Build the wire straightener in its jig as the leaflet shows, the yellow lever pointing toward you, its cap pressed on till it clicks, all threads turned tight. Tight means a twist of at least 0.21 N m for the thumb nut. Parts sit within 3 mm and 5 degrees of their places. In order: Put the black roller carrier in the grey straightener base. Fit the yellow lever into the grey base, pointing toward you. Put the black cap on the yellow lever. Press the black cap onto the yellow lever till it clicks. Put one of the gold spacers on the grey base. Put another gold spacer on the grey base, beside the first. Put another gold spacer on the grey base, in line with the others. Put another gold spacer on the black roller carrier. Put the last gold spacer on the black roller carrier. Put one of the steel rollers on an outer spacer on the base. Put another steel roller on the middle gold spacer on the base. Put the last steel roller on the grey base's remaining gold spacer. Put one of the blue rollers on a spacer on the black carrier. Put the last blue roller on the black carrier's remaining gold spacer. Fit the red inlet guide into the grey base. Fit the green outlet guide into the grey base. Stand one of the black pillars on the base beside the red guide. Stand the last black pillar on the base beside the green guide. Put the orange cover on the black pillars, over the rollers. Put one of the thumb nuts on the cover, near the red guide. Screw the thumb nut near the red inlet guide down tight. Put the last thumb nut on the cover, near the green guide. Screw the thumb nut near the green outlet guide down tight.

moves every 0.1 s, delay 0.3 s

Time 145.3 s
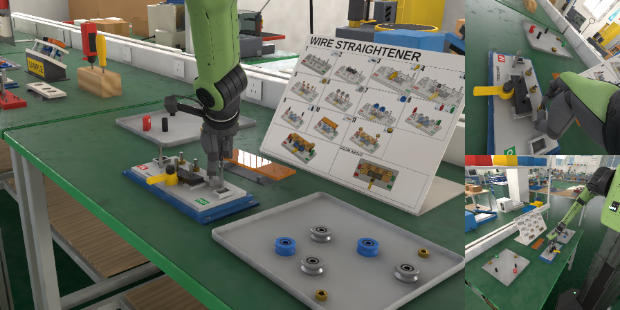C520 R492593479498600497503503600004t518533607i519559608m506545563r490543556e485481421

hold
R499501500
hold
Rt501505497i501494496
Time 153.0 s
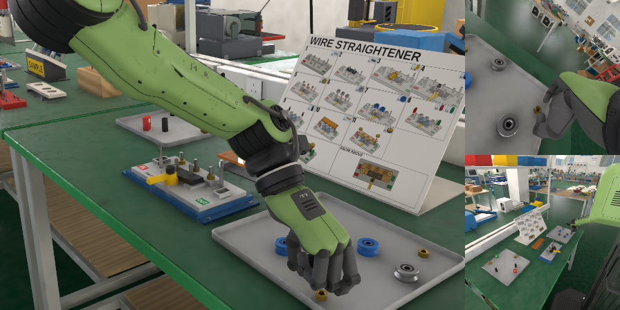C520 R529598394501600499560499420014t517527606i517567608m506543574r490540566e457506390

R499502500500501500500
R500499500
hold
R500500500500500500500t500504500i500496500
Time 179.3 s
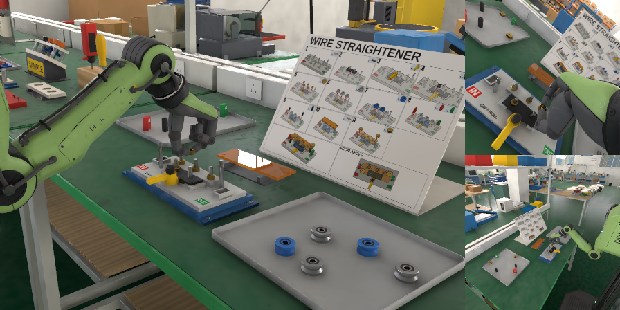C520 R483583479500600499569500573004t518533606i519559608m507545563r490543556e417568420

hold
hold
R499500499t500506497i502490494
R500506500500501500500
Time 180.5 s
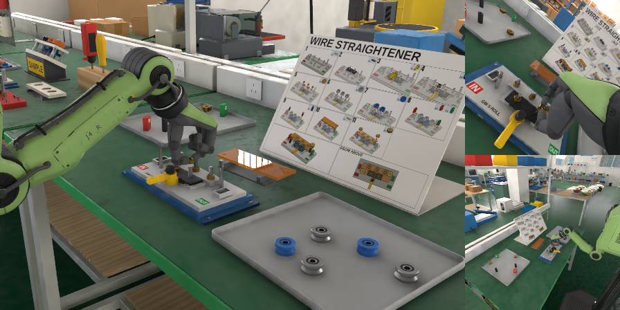C520 R482587478500600499569500572004t517533606i520559608m507545563r490543556e415569419

R500503501
R500504502
R500504501
R500505500
R500505500
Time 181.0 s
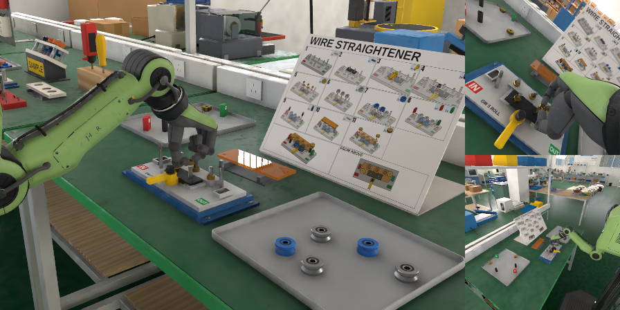C520 R483588478500600499569500572004t517533606i520559608m507545563r490543556e415569419

R500505500
R499505500
R499505500
R500505500
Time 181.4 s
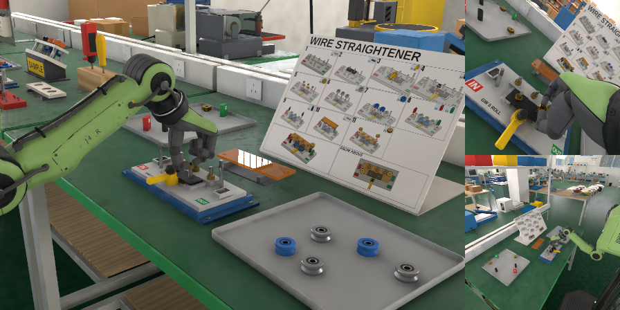C520 R483590479500600499569500572004t517533606i520559608m507545563r490543556e414569418

R500506500
R500506500
R500505500
R500505500
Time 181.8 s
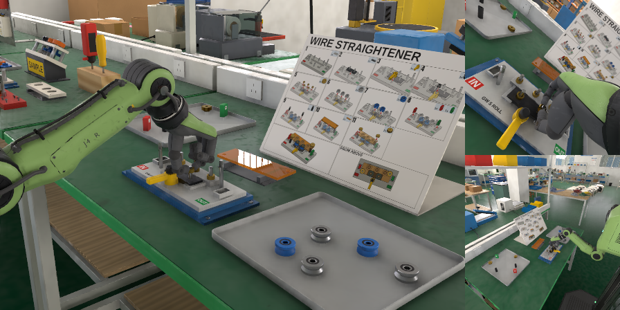C520 R483592479500600499569500572004t517533606i520559608m507545563r490543556e414569418

R500504500
hold
hold
hold
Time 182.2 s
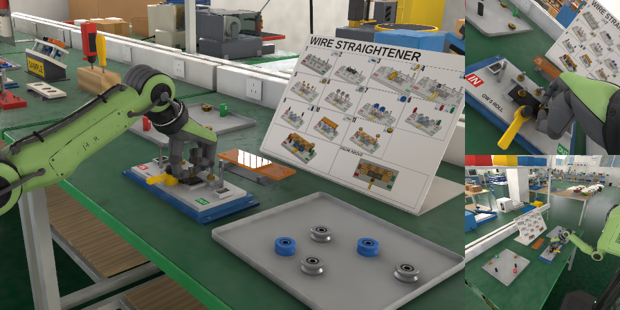C520 R483595479500600499569500572004t517533606i520559608m507545563r490543556e413569417

R500499500t500503499i500495497
Rt500499500i500499500
R500499500t500498500i500501500
R500499500t500497501i500503500
Rt500496501i500504499
Rt500497500i500505500m500500501
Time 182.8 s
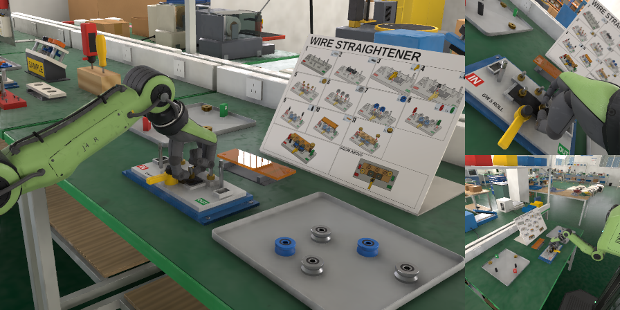C520 R483595479500600499569500572004t517533607i519559608m507545563r490543556e413569417

Rt500499499i499504500m500499505r500498505
R500494500m500499506r500497506
R500483500m500500506r500498507
R500476500501500500500m499500506r500500505
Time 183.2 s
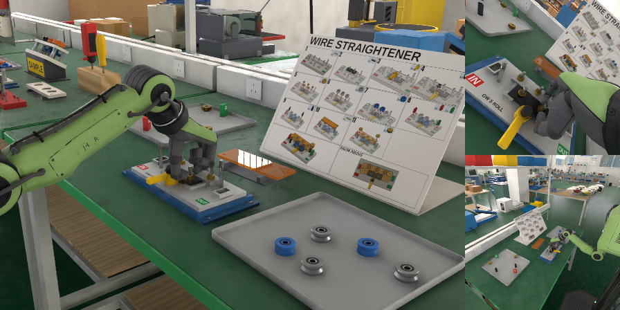C520 R483594479500600499569500572010t517529607i519563608m507545563r490543556e413569417

R500477500i499500499m499499505r500500504
R500484500
Rm500500502r500500501
R499498500
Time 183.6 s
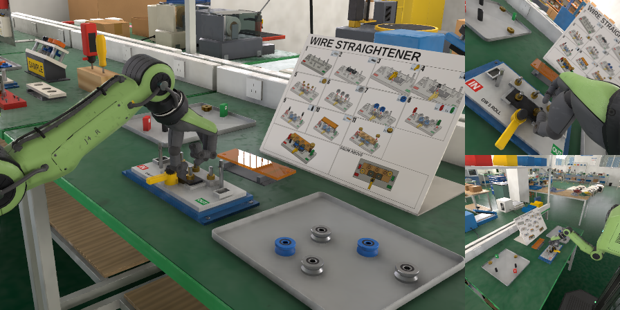C520 R483589479501600500569500572011t517529606i518565608m507544570r490540564e414569418

hold
hold
hold
Ri500500501
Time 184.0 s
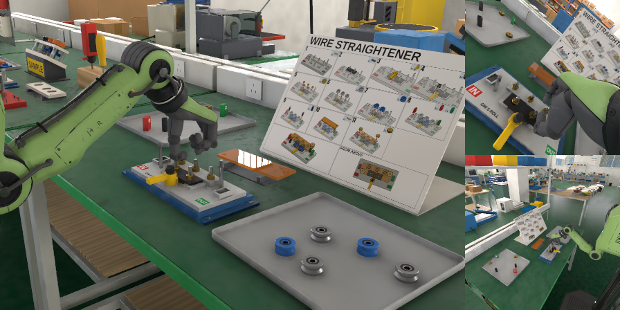C520 R483585479500600500569500572011t517529606i517566607m506543574r490540566e416568420

Rt500497504i499504506
Rt500487514i497516515
Rt501475518i497530516
Rt500467512i499533508
Rt498473503
Rt497485498
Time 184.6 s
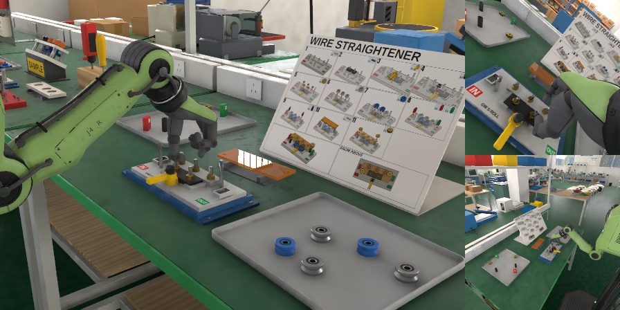C520 R482584479500600500569500572025t518520616i515577620m506544574r490540566e416568420

Rt498494498
hold
R501498501t499508501i500496501
R503488501500501500500t500517501i500489501
